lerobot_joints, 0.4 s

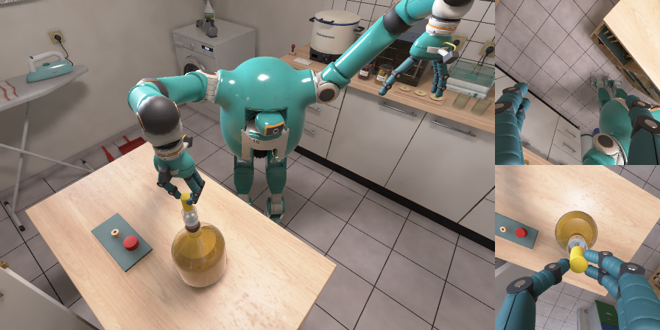R joints 116 51 -74 52 102 -109 -48, 580 -236 1171, -2 2 -100, 24 97 2, 17, tips 0 -18 145, 12 16 146, -12 16 146. L joints 7 146 24 75 -36 110 -77, 348 369 1325, 0 0 -100, 0 -100 0, 126, tips 0 75 145, 12 -74 147, -12 -74 147. Torso joints 468. Base. Camera 985 -88 1668, -72 1 -70, 2 100 0
{"right_j1.pos": 115.8, "right_j2.pos": 51.5, "right_j3.pos": -73.6, "right_j4.pos": 51.7, "right_j5.pos": 102.4, "right_j6.pos": -109.5, "right_j7.pos": -47.8, "right_grip.pos": 14, "right_thumb_x.pos": 0.0, "right_thumb_y.pos": -17.8, "right_thumb_z.pos": 144.8, "right_index_x.pos": 11.5, "right_index_y.pos": 16.3, "right_index_z.pos": 146.3, "right_middle_x.pos": -11.5, "right_middle_y.pos": 16.4, "right_middle_z.pos": 146.0, "left_j1.pos": 6.9, "left_j2.pos": 146.1, "left_j3.pos": 24.0, "left_j4.pos": 74.7, "left_j5.pos": -36.0, "left_j6.pos": 110.5, "left_j7.pos": -77.2, "left_grip.pos": 100, "left_thumb_x.pos": 0.0, "left_thumb_y.pos": 75.1, "left_thumb_z.pos": 145.4, "left_index_x.pos": 11.5, "left_index_y.pos": -74.1, "left_index_z.pos": 146.5, "left_middle_x.pos": -11.5, "left_middle_y.pos": -74.1, "left_middle_z.pos": 146.5, "t1.pos": 467.6, "forward.pos": 0.0, "left.pos": 0.0, "turn_left.pos": 0.0}

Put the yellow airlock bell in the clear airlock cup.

{"right_j1.pos": 112.4, "right_j2.pos": 52.9, "right_j3.pos": -73.0, "right_j4.pos": 56.3, "right_j5.pos": 102.2, "right_j6.pos": -107.0, "right_j7.pos": -45.7, "right_grip.pos": 2, "right_thumb_x.pos": 0.0, "right_thumb_y.pos": -10.8, "right_thumb_z.pos": 141.8, "right_index_x.pos": 11.5, "right_index_y.pos": 9.5, "right_index_z.pos": 144.3, "right_middle_x.pos": -11.5, "right_middle_y.pos": 11.0, "right_middle_z.pos": 144.1, "left_j1.pos": 6.9, "left_j2.pos": 146.1, "left_j3.pos": 24.0, "left_j4.pos": 74.7, "left_j5.pos": -36.0, "left_j6.pos": 110.5, "left_j7.pos": -77.2, "left_grip.pos": 100, "left_thumb_x.pos": 0.0, "left_thumb_y.pos": 75.1, "left_thumb_z.pos": 145.4, "left_index_x.pos": 11.5, "left_index_y.pos": -74.1, "left_index_z.pos": 146.5, "left_middle_x.pos": -11.5, "left_middle_y.pos": -74.1, "left_middle_z.pos": 146.5, "t1.pos": 467.6, "forward.pos": 0.1, "left.pos": 0.0, "turn_left.pos": 0.0}
